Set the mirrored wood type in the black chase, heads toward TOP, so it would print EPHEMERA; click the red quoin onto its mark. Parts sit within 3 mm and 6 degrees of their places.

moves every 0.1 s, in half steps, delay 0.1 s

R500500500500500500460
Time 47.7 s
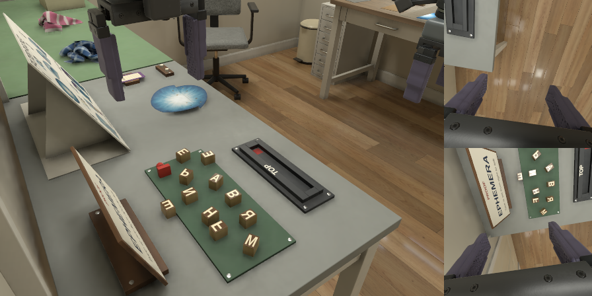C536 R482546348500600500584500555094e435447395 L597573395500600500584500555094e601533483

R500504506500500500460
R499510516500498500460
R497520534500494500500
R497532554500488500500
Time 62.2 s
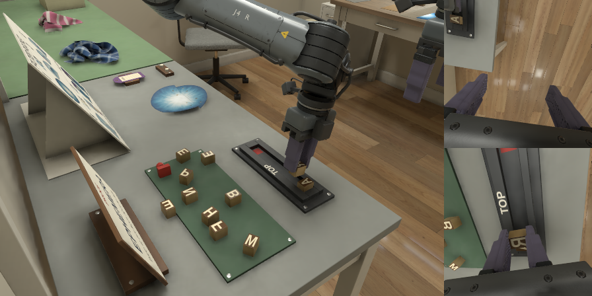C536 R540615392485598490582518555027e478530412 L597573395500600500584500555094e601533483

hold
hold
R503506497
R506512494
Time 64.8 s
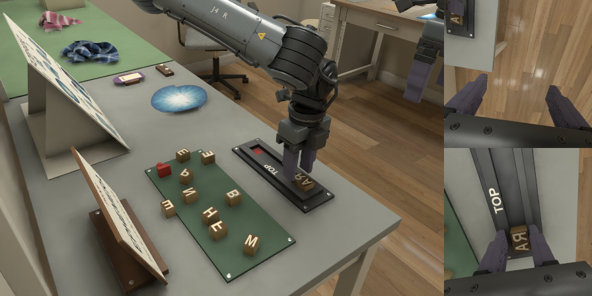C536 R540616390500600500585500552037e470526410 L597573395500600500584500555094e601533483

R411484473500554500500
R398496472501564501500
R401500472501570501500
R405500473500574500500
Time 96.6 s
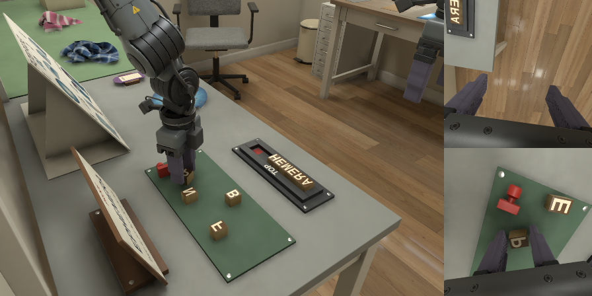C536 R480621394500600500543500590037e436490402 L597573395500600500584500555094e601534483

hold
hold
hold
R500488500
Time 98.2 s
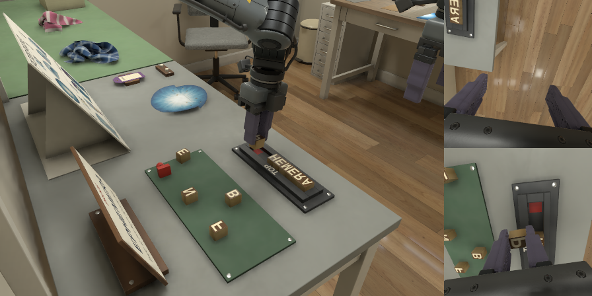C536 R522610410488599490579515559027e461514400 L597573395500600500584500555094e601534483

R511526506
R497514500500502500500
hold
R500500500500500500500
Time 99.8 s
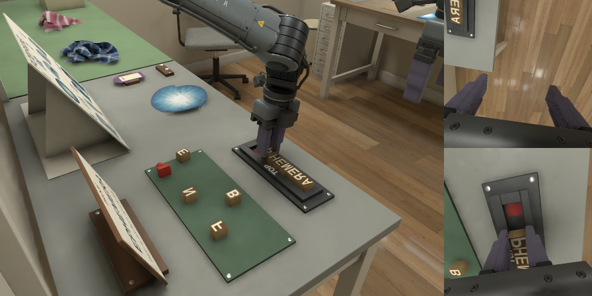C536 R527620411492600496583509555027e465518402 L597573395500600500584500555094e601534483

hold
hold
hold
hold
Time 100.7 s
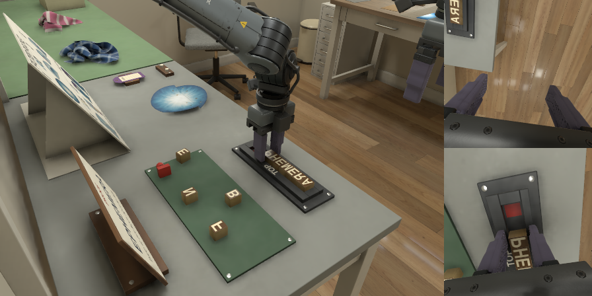C536 R527621411500600500584500555036e460515402 L597573395500600500584500555094e601534483

hold
R500494500
R500484500
R493470499500498500500
R480454500e476470487
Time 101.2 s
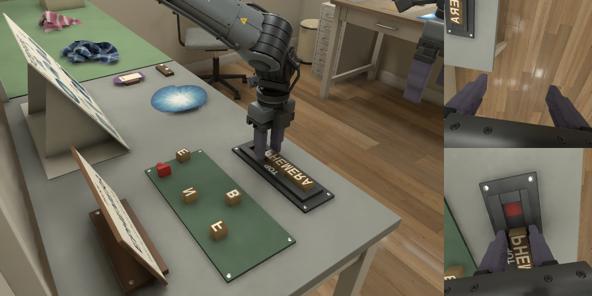C536 R527618411500600500583500555036e460515402 L597573395500600500584500555094e601534483

R451454502500496500500
R415472503500492500500
R390490506501490501500
R381498506501488499500
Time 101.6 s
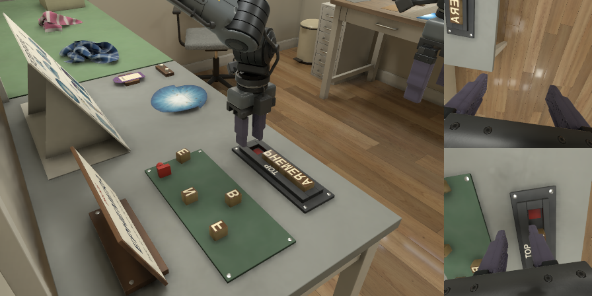C536 R513611412500600500581500559036e450505401 L597573395500600500584500555094e601533483

R381500506501488499500
R383500504500488500500
R397504504500490500500
R415510503500492500500
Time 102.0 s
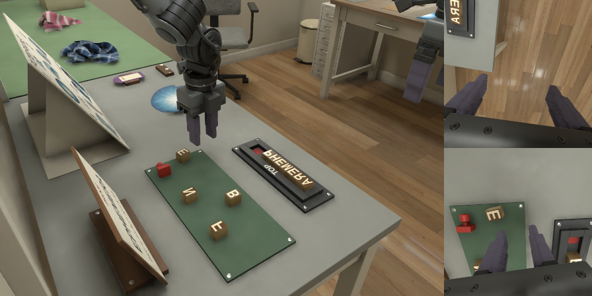C536 R487611413500600500575500566036e434488404 L597573395500600500584500555094e601533483

R442518502
R473522501500498500500
R493518501
hold
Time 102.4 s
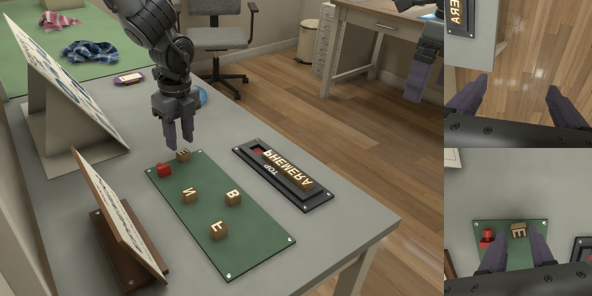C536 R477614413500600500573500568036e430483406 L597573395500600500584500555094e601533483

hold
hold
R500514500
R501528499499500499500
R503530500
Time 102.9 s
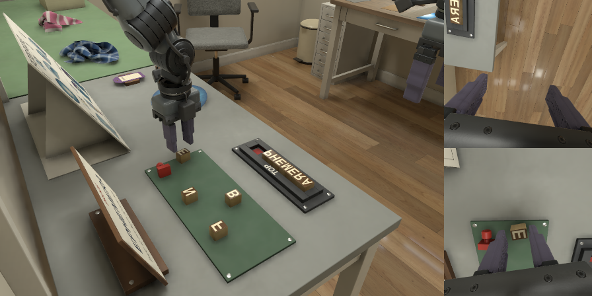C536 R477616413500600500573500568036e431485406 L597573395500600500584500555094e601533483

R501526501500502500464
R500516500
R500504500500500500500
hold
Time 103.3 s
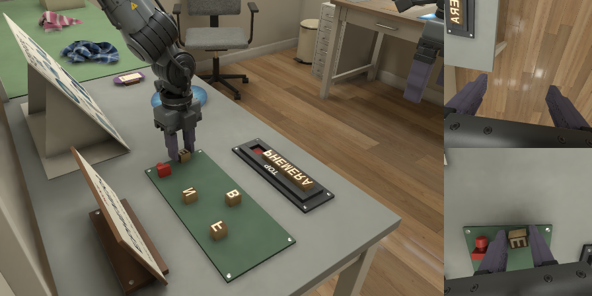C536 R477622413500600500574500568036e432489407 L597573395500600500584500555094e601533483

hold
hold
hold
R500490500
R501476501
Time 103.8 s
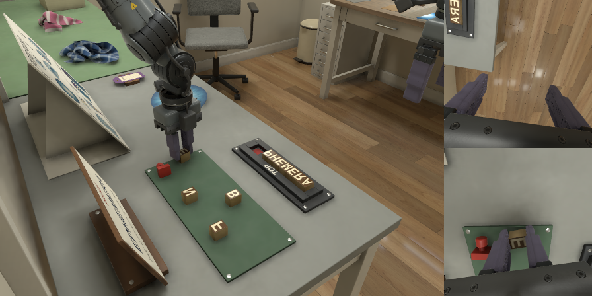C536 R477622413500600500573500568027e432489407 L597573395500600500584500555094e601533483

R508456500499500501500
R521442501499502501500
R557452503496506504500
R592472507494510508500e534548483
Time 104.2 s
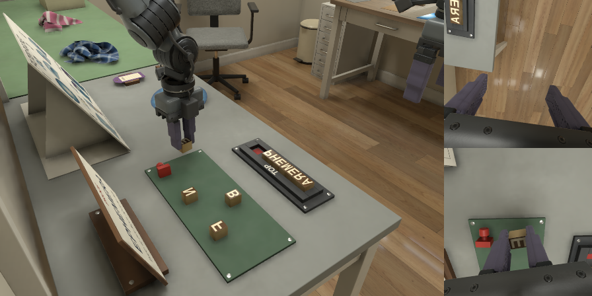C536 R479613413500600499574501567027e430483406 L597573395500600500584500555094e601533483

R615490510493512510500
R617498507493512510500
R616500508493512510500
R610504508492512511500
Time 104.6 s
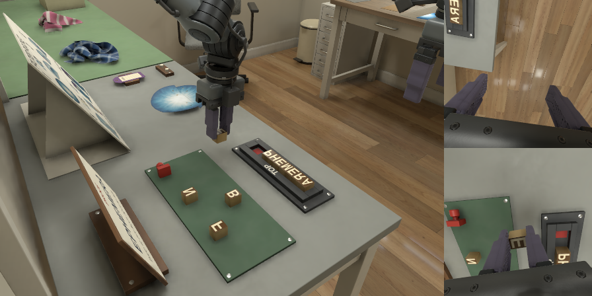C536 R502609415493600494579509561027e442499403 L597573395500600500584500555094e601533483

R592514507494508508500
R566526507497506506500e583556504
R531530503499504504500
R510524501
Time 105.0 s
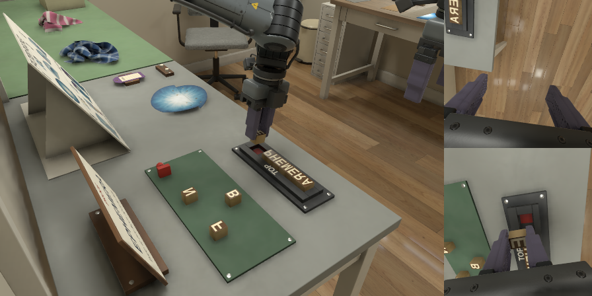C536 R522612416486599491582516555027e463518403 L597573395500600500584500555094e601533483

R500514500
hold
hold
hold
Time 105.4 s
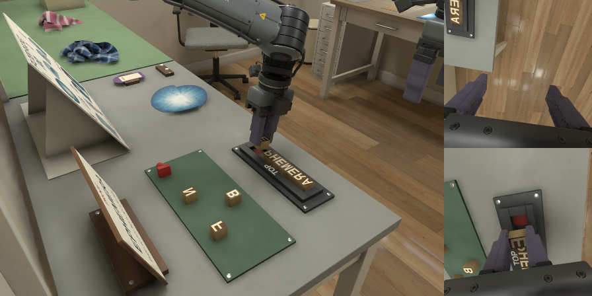C536 R524615416486599491582517554027e466519404 L597573395500600500584500555094e601533483

R501508499
R503514497
R503514497
R503512497
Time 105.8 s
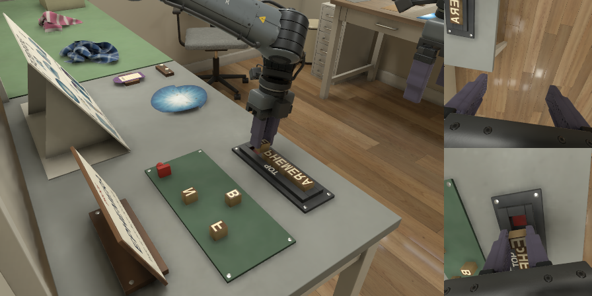C536 R524617416486599491582517554027e466519404 L597573395500600500584500555094e601533483

R506506500
R507502501
R503506500507500490500
R500512497514500480500
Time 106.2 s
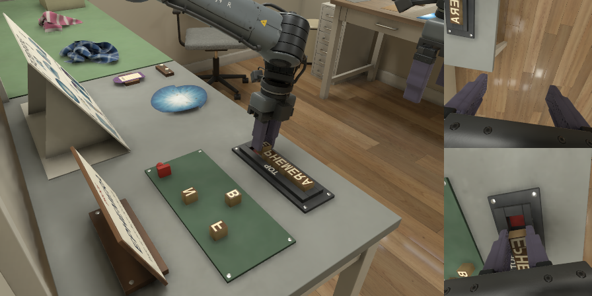C536 R525619416486599491582516554027e467520404 L597573395500600500584500555094e601533483

R500512497513500479500
R500510497508500483500
hold
hold
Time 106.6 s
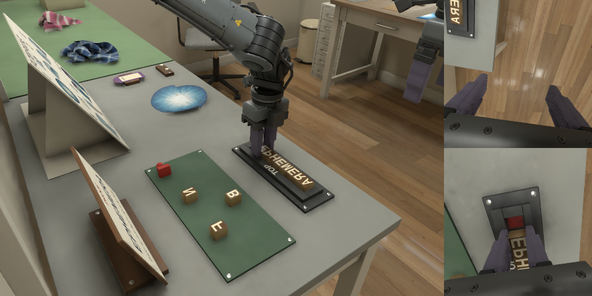C536 R525621415500600500583501555027e458515403 L597573395500600500584500555094e601533483

hold
hold
R500500500500500500510
hold
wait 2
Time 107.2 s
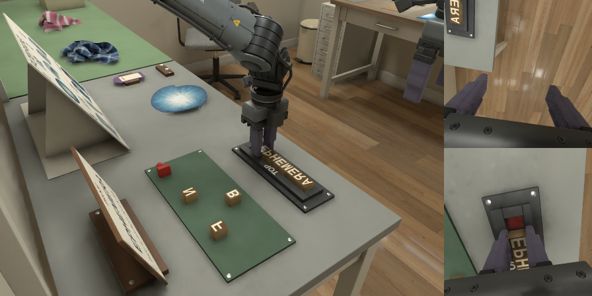C536 R525621415500600500583500555031e458514403 L597573395500600500584500555094e601533483

R499494499
R499484499
R493468499499500499500
R483452497494500497500
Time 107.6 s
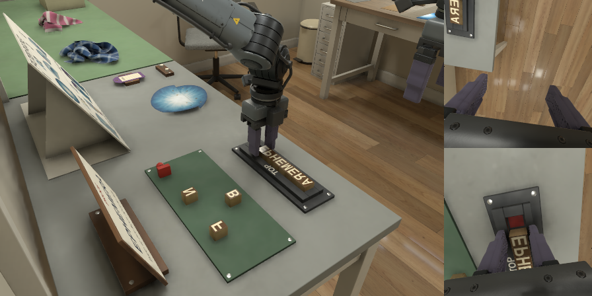C536 R524619415500600500583500555037e457514403 L597573395500600500584500555094e601533483

R458454494489500492500
R429470489482502487500e404430523
R411484487477502486500e397424538
R415492486476502484500e418428534
